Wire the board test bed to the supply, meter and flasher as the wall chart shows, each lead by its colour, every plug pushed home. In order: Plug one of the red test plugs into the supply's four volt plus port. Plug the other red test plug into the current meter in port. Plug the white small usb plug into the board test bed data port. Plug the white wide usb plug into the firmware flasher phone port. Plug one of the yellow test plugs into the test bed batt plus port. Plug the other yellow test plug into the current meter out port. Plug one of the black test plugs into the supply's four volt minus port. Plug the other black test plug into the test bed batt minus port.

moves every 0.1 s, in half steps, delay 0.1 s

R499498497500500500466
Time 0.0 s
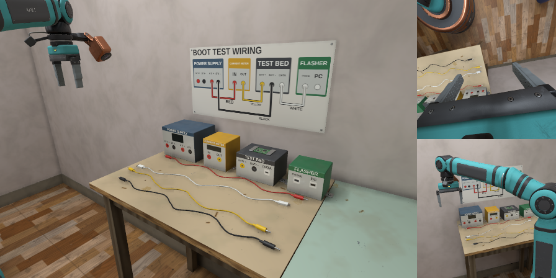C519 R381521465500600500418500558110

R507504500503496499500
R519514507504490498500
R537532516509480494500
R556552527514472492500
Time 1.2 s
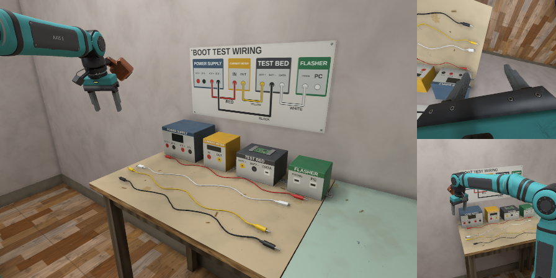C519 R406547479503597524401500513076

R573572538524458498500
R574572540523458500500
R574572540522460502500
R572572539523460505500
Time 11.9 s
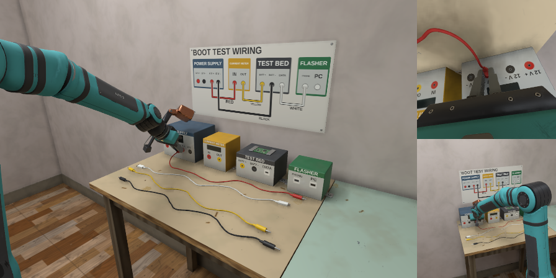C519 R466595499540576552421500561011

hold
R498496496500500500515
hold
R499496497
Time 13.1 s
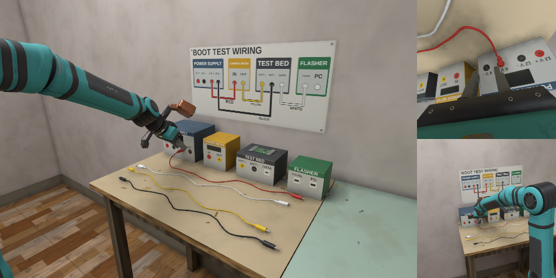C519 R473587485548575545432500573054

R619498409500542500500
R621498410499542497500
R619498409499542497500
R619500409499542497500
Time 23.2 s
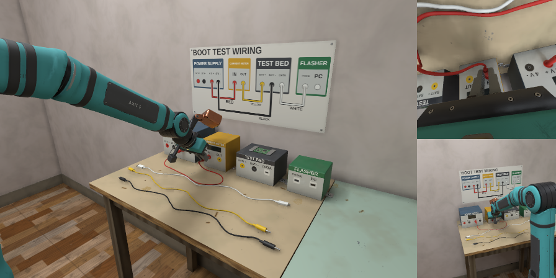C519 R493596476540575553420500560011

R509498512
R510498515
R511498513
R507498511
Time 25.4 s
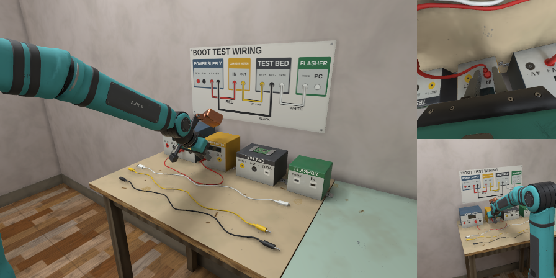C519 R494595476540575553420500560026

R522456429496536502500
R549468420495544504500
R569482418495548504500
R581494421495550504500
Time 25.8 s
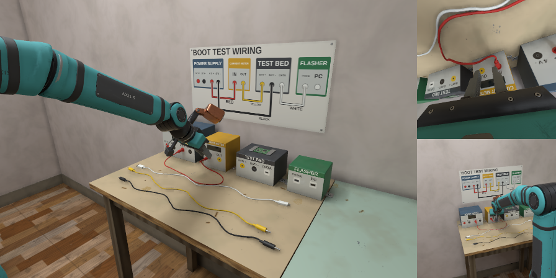C519 R497588465548577542434500575026

R586498421495550504500
R586498421495550504500
R583498422497550505500
R583498422497550505500
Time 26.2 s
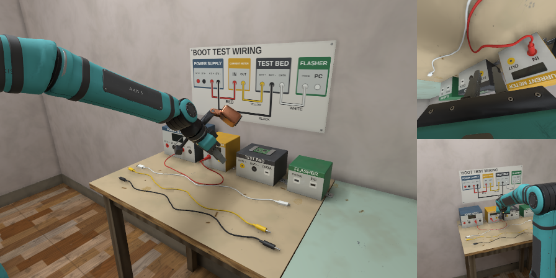C519 R510588453555579528455500589026

R581500421497550505500
R583498422497548505500
R581498421497548505500
R580500422499548506500
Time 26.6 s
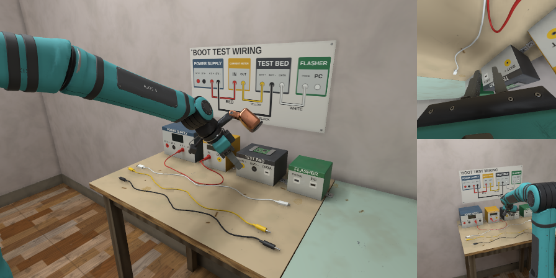C519 R526588439557582509486499599026

R580500422499550506500
R580500422500550504500
R579500424500550504500
R576504425500550504500
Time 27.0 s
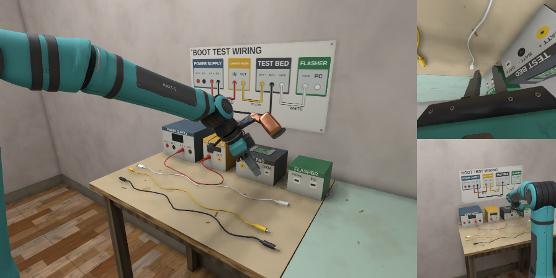C519 R538588428555584495511499599026

R570512428499548506500
R556526443500542504500
R538540460500536504500
R519542476501526503500
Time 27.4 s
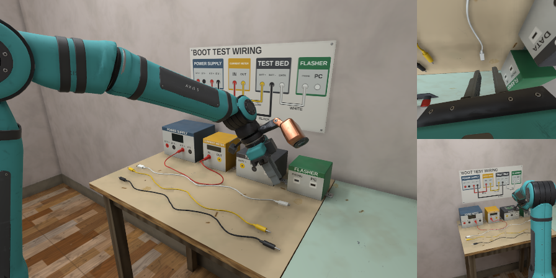C519 R550590416548585481538500593026

R506536490499516502500
R500522496500508500500
R498512499
R498506499500502500500
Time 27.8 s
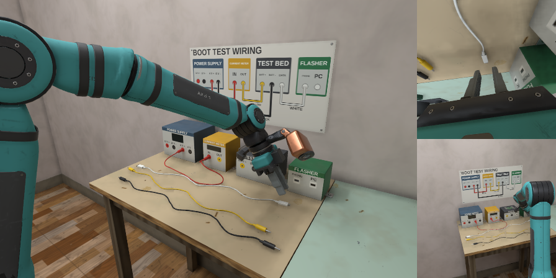C519 R553597413544586475549500587026

hold
hold
hold
R497514501
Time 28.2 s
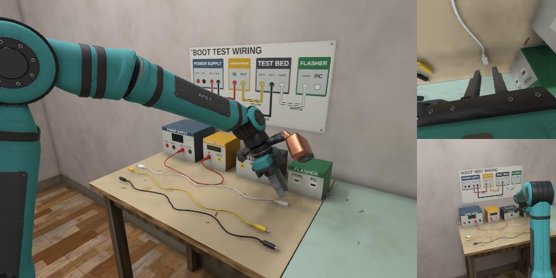C519 R553598413544586475549500587026

R497532501
R497546501
R497542501
R497526501
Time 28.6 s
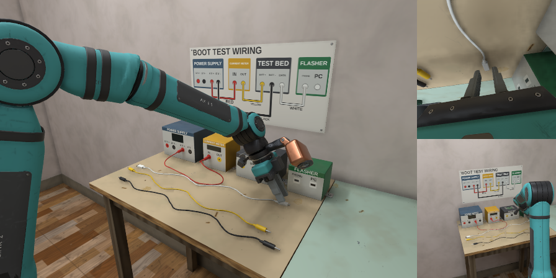C519 R553604413544586475549500587026

hold
hold
R498498499500500500474
hold
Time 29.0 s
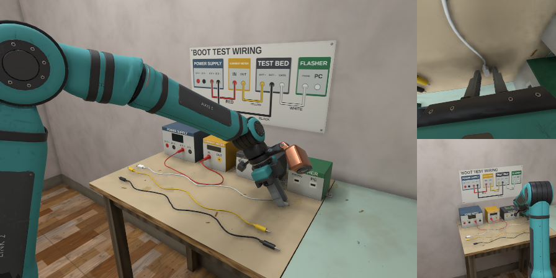C519 R553606413544586475549500587026

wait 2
R497496501
R497488501501494498500
R499478502501486498500
R498462503501472498500
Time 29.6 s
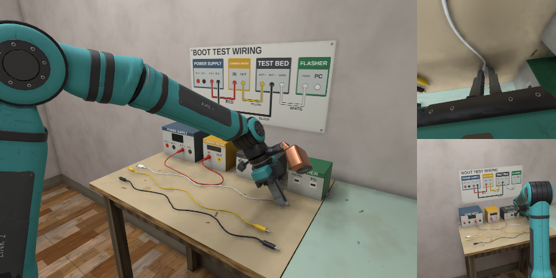C519 R553606413545586475548500588012

R497452505500462500500
R495448509500456500500
R491452511500454500500
R488458516501452498500
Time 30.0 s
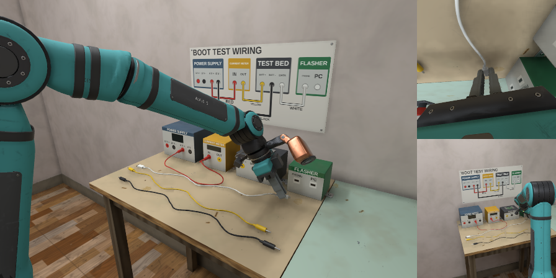C519 R552599414549586485528501596012

R482464517501452498500
R479468520503452499500
R476474520502452501500
R475478522502452501500
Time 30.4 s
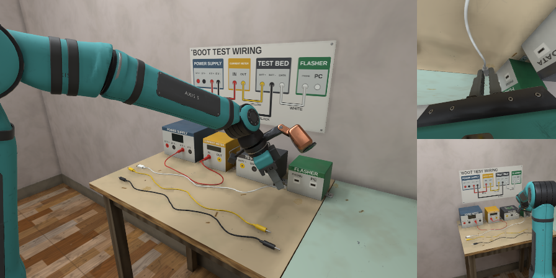C519 R550593417551586498504500600012

R474482524500452500500
R471486525501454498500
R468490525501454498500
R467492527503452499500
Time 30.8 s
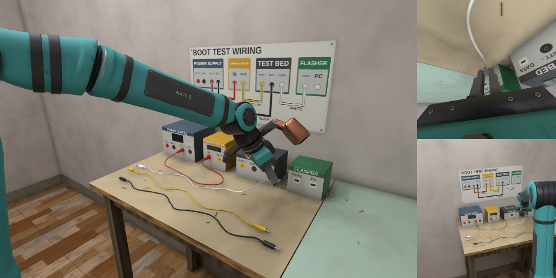C519 R546591421549586512476500597012

R469494528502452501500
R473498533502452501500
R478502536500452500500
R485506540500452500500
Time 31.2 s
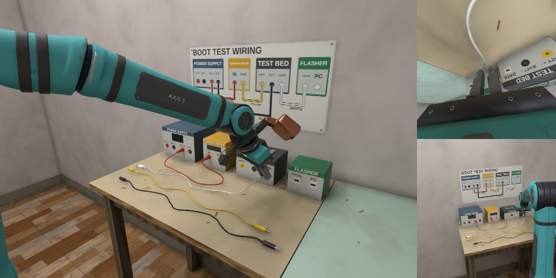C519 R541590427543586527447500585012

R493512542500454500500
R503516542502460501500
R507518539502466501500
R510514530502476501500
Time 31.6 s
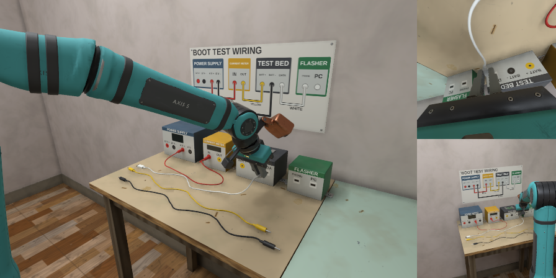C519 R540592433536586536428500570012

R508512521500484500500
R506506513501490498500
R504502509
hold
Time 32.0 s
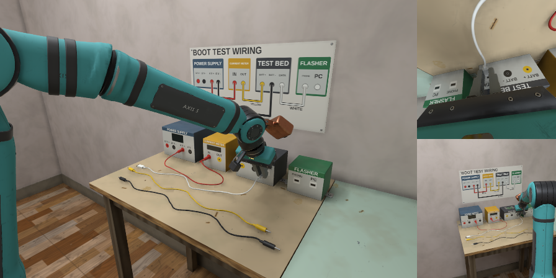C519 R542595437531586541420500560012

hold
hold
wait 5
R501496503
R504496505499498502500
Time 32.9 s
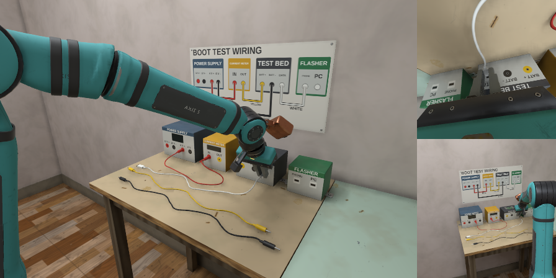C519 R542595438531586541420500560012

R506498509
R507498511
R505498510
R505496510
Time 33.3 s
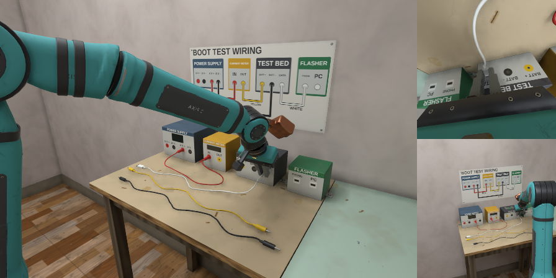C519 R543595439530587541420500559012

R508496514501500498500
R510498515
hold
R503498507
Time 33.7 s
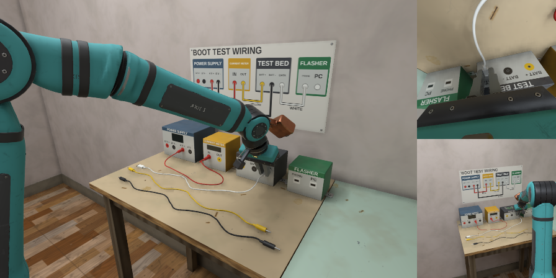C519 R544595441529587540419500559012

R499496502
R498496499
R495496497
hold
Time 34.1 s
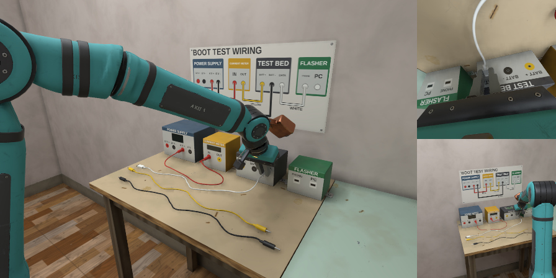C519 R544595441530586541420500559012

R495496497
hold
hold
R498496499500500500500
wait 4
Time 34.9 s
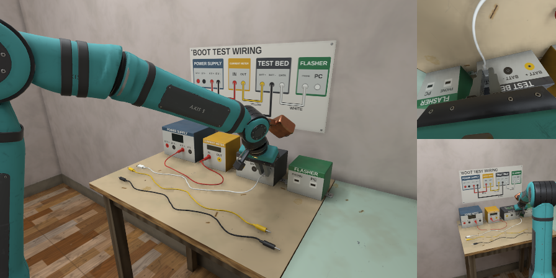C519 R544595441530586541420500559012

hold
hold
hold
R498498499500500500514
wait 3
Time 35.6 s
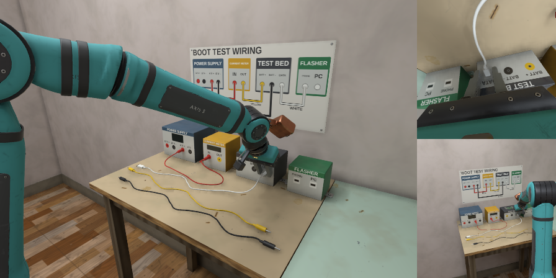C519 R544595440530586541420500559026

R494492499
R487476490500496500500
R472460485500490500500
R442448491500476500500
R411450507500464500505
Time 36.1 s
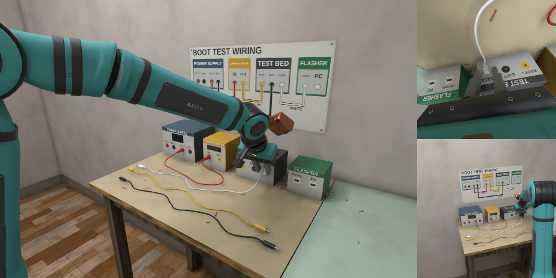C519 R542592439529586542418499557026

R390464527500456500500
R380482544500452500500
R376496553500452500500
R374500557499452502500
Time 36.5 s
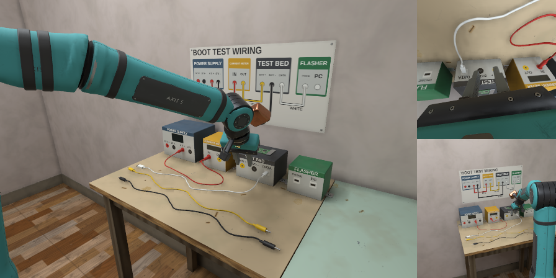C519 R524586443518586548406500535031

R372500556499452502500
R373500554499452502500
R375502555500450500500
R375502555501450503500
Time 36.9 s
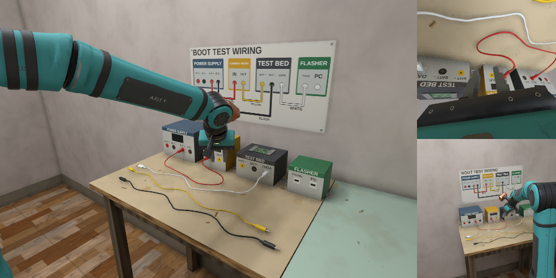C519 R501587454503587550400501504031

R375502555501450503500
R374500552501452503500
R374500552500452500500
R374500552500452500500
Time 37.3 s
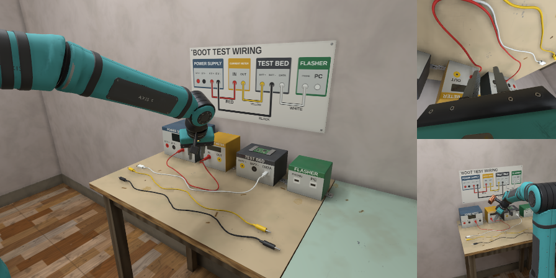C519 R482587462490587549402500479031

R374500552499452502500
R375500551501452503500
R375500551501452503500
R375500551501450503500
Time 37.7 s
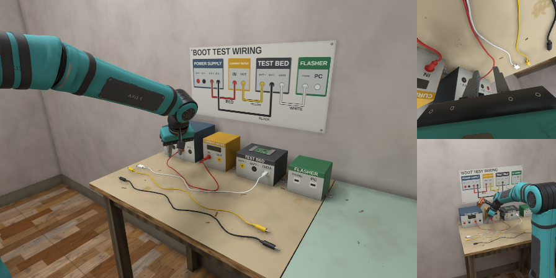C519 R462588470477587544412501453031

R377500552499450502500
R378502550499450502500
R379506548500452500500
R389514545502454501500
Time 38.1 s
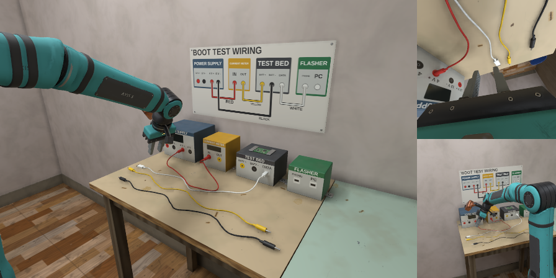C519 R441588479466587535429500429031

R412530533501460503500
R440544522499468502500
R468546511499478502500
R486536503
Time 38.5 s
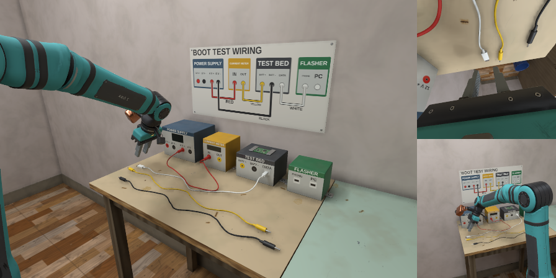C519 R427593485459587526447500415031

R496522500502494501500
R499512497502496501500
hold
hold
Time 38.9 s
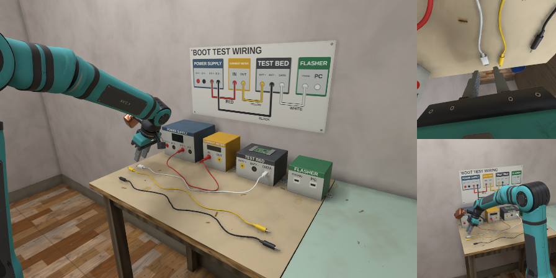C519 R426598485457587525451500413031

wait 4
R501498498
hold
hold
R501496498
hold
hold
R498516499
R500534500
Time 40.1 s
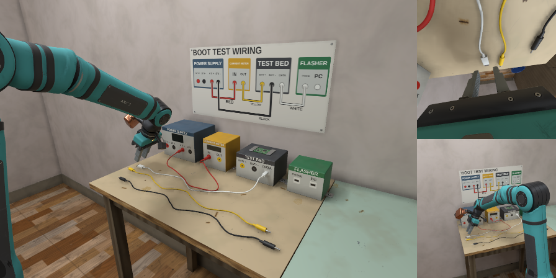C519 R426598485457587525451500413031

R500546500498500499500
R501544498
R499530497
hold
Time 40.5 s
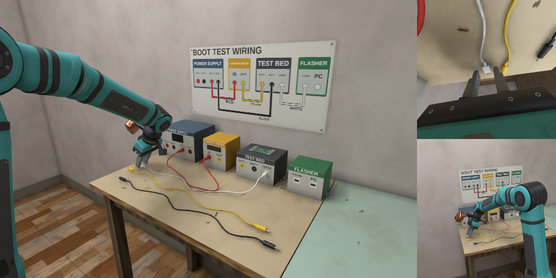C519 R426606485457587524451500413031

hold
R499498497500500500470
hold
hold
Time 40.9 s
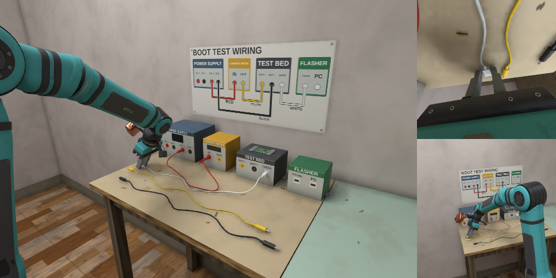C519 R426606485457587524451500413016

hold
R500494500
R500476500500502500500
R500452500500508500500
R501416498502514501500
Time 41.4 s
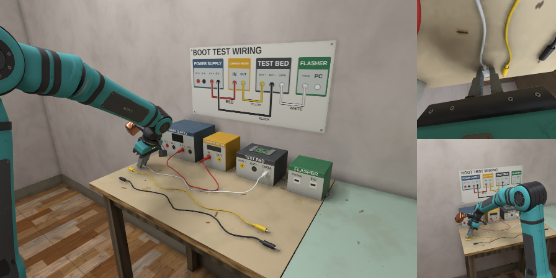C519 R426604485458587524450499414015

R507388497502520501500
R524376487502528501500
R547382477500534500500
R577412458500538500500
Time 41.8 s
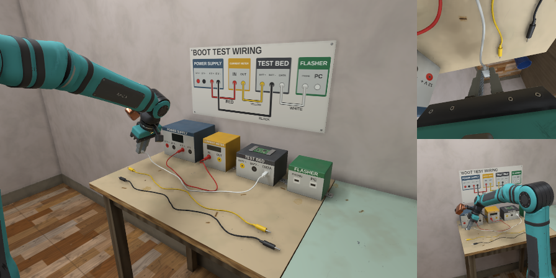C519 R428587484461587530440500420015

R602444445500540500500
R615470434501540498500
R622480431501540498500
R623484429499540497500
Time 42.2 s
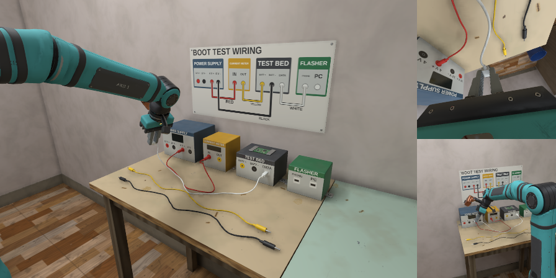C519 R445578476468587538423499436015

R624486431499542497500
R624490431498542499500
R625492429499542497500
R625496429498542499500
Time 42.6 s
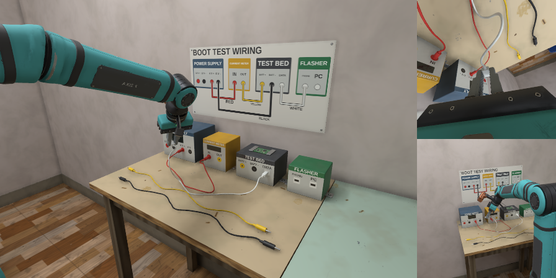C519 R469575463479587545409499460015

R625496429499542497500
R625500429499542497500
R625502429499542497500
R625504429498542499500
